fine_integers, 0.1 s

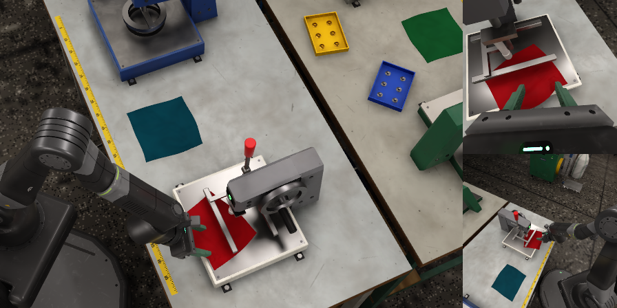R 186 -497 887, 32 -53 -78, -85 -53 1, 62. Camera -374 -697 2580, 44 12 -89, 35 -94 5
18589,-49697,88689,23579,-12969,8089,6174

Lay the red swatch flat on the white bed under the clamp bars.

19319,-48830,88754,24842,-11269,9145,6174
